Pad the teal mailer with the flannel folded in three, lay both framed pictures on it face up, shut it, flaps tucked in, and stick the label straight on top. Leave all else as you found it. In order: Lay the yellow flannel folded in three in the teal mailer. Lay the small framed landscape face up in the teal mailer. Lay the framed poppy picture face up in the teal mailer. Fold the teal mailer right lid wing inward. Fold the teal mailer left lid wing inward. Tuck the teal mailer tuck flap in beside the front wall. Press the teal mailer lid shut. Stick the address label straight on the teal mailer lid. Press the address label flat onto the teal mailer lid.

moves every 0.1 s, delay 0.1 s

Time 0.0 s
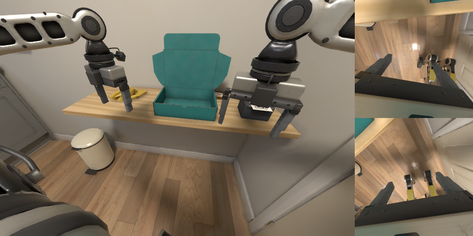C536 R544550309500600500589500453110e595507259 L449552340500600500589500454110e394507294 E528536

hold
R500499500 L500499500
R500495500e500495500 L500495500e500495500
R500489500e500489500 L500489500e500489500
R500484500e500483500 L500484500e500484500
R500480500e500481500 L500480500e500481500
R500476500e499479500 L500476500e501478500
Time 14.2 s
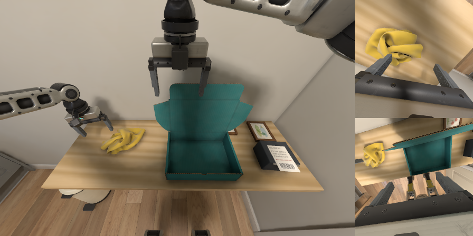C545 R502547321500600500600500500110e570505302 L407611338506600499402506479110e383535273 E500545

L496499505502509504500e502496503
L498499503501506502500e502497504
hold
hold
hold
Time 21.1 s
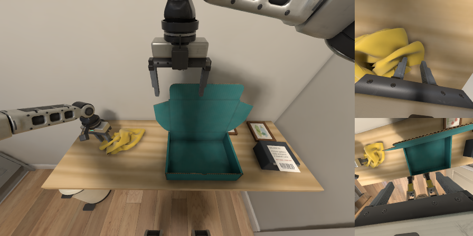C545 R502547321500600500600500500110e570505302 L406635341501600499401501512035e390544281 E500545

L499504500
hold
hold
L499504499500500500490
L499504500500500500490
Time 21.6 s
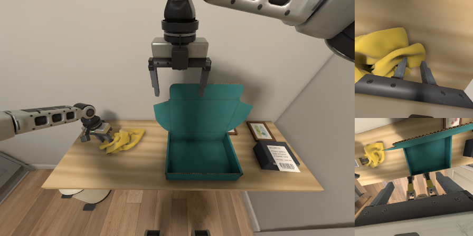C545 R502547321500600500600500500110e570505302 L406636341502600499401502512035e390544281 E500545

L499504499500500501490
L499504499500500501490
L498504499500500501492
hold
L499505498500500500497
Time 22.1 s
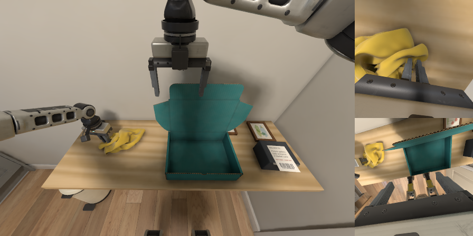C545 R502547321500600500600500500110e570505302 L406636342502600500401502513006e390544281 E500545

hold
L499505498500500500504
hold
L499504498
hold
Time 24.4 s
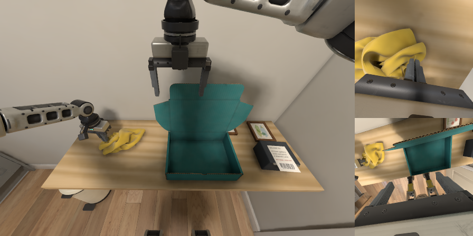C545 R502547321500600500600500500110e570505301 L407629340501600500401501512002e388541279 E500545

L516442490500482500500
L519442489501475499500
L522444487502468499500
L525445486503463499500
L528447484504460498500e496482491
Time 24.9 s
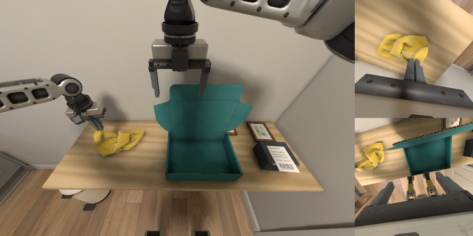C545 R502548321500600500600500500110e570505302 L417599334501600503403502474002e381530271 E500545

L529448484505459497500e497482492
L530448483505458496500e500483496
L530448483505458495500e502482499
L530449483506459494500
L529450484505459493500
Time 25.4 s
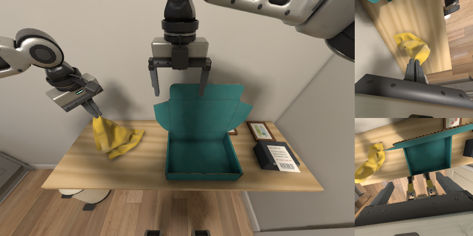C545 R502547321500600500600500500110e570505302 L432570326500599514449513415002e380520267 E500545

L526450486504459492500
L522451488504459492500
L516453491503459491500e511474504
L511454495502459490500e511473501
L506456498501461490500
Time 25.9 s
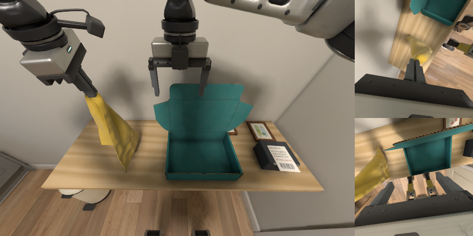C545 R502547321500600500600500500110e570505302 L444543318499597523524523406002e385508270 E500545

L502458499500463491500
L500465500500467492500
L500474500500472493500
L500485500500479495500
L500495501500486497500
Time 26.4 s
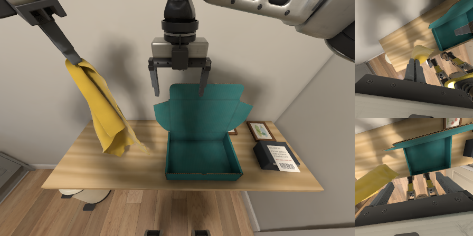C545 R502547321500600500600500500110e570505302 L446522318500597524580515441002e390498270 E500545

L500500501500493498500
L500501500
hold
hold
hold
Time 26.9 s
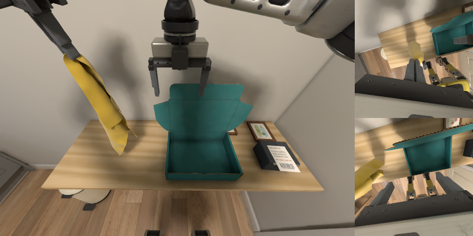C545 R502547321500600500600500500110e570505302 L446521318500597524587512452002e390497270 E500545

hold
hold
hold
hold
hold
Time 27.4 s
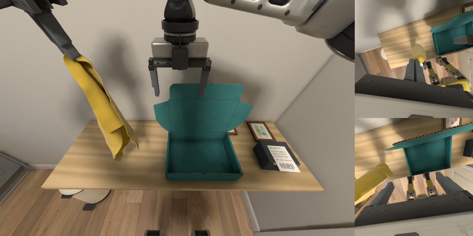C545 R502547321500600500600500500110e570505302 L446521318500597524587512452002e390497270 E500545

hold
hold
hold
hold
hold
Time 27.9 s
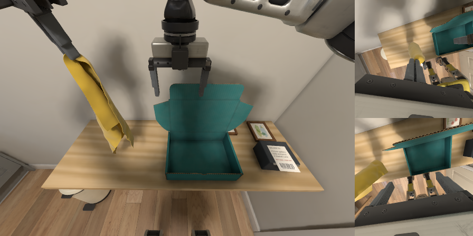C545 R502547321500600500600500500110e570505302 L446521318500597524587512452002e390497270 E500545

hold
hold
hold
hold
hold
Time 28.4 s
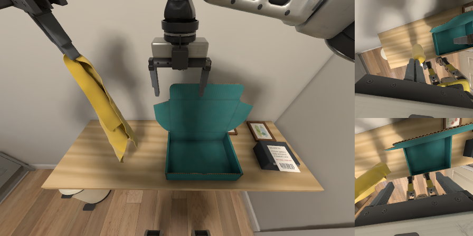C545 R502547321500600500600500500110e570505302 L446521318500597524587512452002e390497270 E500545

hold
hold
hold
hold
hold
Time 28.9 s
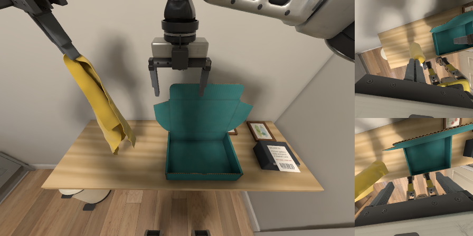C545 R502547321500600500600500500110e570505302 L446521318500597524587512452002e390497270 E500545

hold
hold
hold
hold
hold
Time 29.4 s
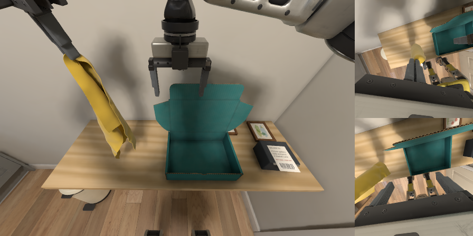C545 R502547321500600500600500500110e570505302 L446521318500597524587512452002e390497270 E500545

hold
hold
hold
hold
hold
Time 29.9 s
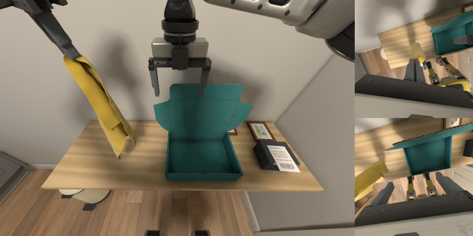C545 R502547321500600500600500500110e570505302 L446521318500597524587512452002e390497270 E500545

hold
hold
hold
hold
hold
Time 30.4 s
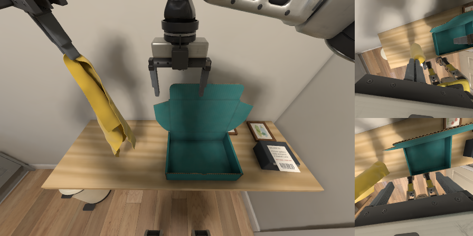C545 R502547321500600500600500500110e570505302 L446521318500597524587512452002e390497270 E500545

hold
hold
hold
hold
hold
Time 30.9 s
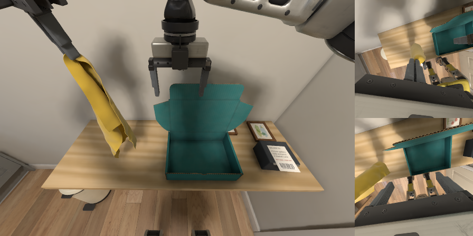C545 R502547321500600500600500500110e570505302 L446521318500597524587512452002e390497270 E500545

hold
hold
hold
hold
hold
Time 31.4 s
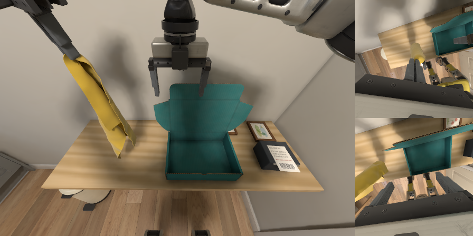C545 R502547321500600500600500500110e570505302 L446521318500597524587512452002e390497270 E500545

hold
hold
hold
hold
hold
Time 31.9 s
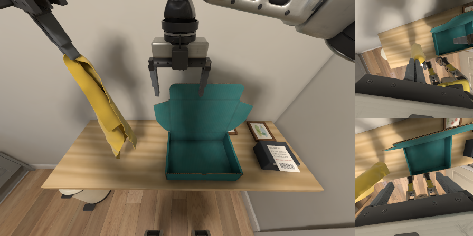C545 R502547321500600500600500500110e570505302 L446521318500597524587512452002e390497270 E500545

hold
hold
hold
hold
hold
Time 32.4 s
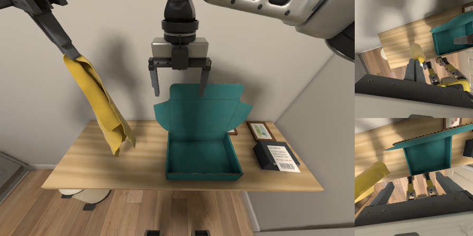C545 R502547321500600500600500500110e570505302 L446521318500597524587512452002e390497270 E500545

hold
hold
hold
hold
hold
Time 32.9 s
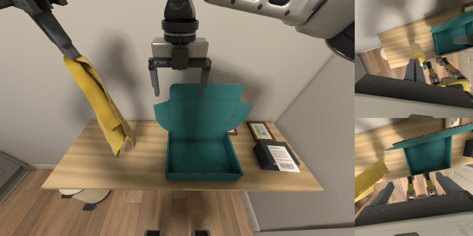C545 R502547321500600500600500500110e570505302 L446521318500597524587512452002e390497270 E500545

hold
hold
hold
hold
R495504501506495504460 L500500500500495499500
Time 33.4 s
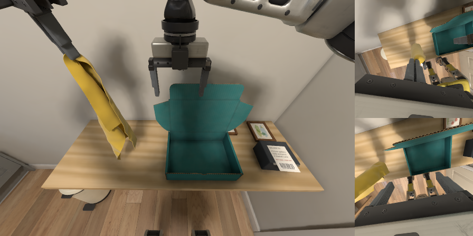C545 R502547321500600500600500500110e570505302 L446521318500597524587512452002e390497270 E500545

R489508502512489509460 L500500500500489497500
R484510502517484513460 L500499500500482496500e500496496
R481511502520481516475 L500499500500476494500
R480511501522479518500 L500500500501472493500
R479511500523479518500 L500500500500469493500
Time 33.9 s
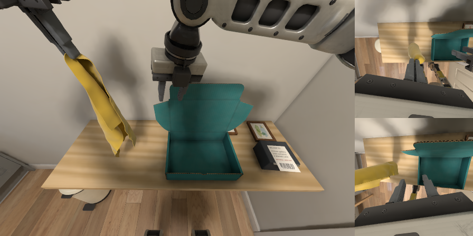C545 R494552322475594525594517529045e577509301 L446521318500597524598505481002e390496269 E500545

R479510498523479518500 L500500500500468492500
R479509496523479517500 L500500500500467492500e500495496
R480508495523479517500 L500500500500467492500
R481507494524480518500 L500500500500468492500
R483506493523481517500 L500500500500468492500
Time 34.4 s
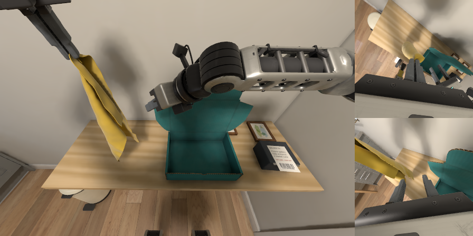C545 R483557321435563542567522571045e590524299 L446521318499597524591490541002e390494268 E500545

R484505491522483515500 L500500500500468492500
R487504491520485514500 L500500500501470492500e501495495
R490504492517487512500 L500500500501473493500
R493503494514490509500 L500499500500480495500
R494502495510493507500 L500500500500486497500
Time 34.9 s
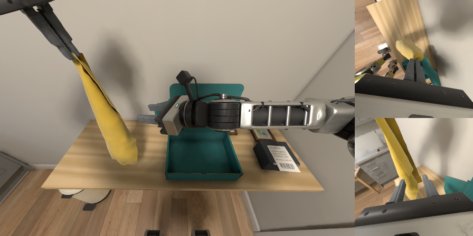C545 R476560316411528536538505592045e596544294 L446521318500597524554480582002e390492266 E500545

R497502497505497504500 L500500500500493498500
hold
hold
R500500501500500500500
hold
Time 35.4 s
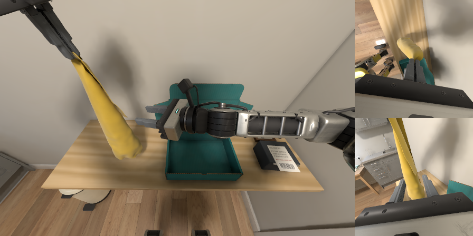C545 R475560315408521534534500594045e597551292 L446521318500597524546478586002e390492265 E500545

R500500500
hold
L500500500500499500500
hold
hold
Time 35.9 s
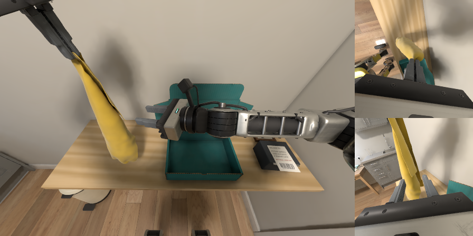C545 R475560315408521534534500594045e597551292 L446521318500597524546479586002e390492265 E500545

hold
hold
hold
hold
hold
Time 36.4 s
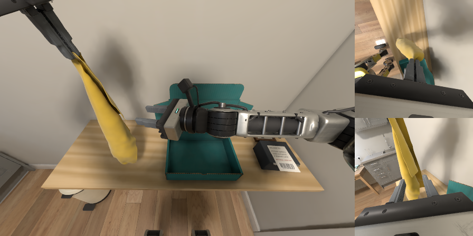C545 R475560315408521534534500594045e597551292 L446521318500597524546479586002e390492266 E500545

hold
hold
hold
hold
hold
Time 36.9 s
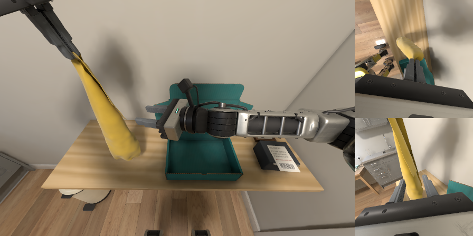C545 R474560315408521534534500594045e597551292 L446521318500597524546479586002e390492266 E500545

hold
hold
hold
hold
hold
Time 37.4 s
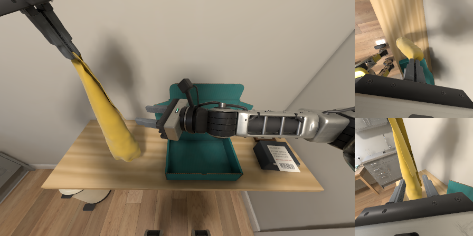C545 R474560315408521534534500594045e597551292 L446521318500597524546479586002e390492266 E500545

hold
hold
hold
hold
hold
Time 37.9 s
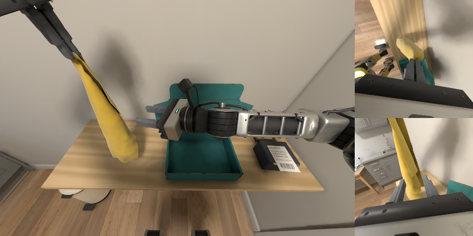C545 R474560315408521534534500594045e597551292 L446521318500597524546479586002e390492266 E500545

hold
hold
hold
hold
hold
